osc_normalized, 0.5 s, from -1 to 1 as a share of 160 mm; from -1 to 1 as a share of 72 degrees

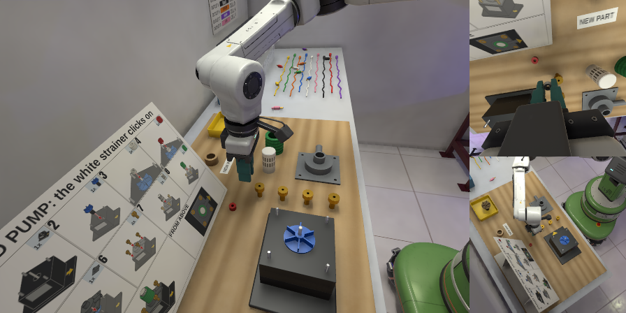R 787 53 113, 1 0 -100, -7 -100 0, 15. Base. Camera 691 446 494, 23 -74 -63, -97 -21 -10

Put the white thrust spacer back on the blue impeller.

[-0.439, 0.511, 0.302, 0.000, 0.000, 0.000, 0.81, 0.000, 0.000, 0.000]
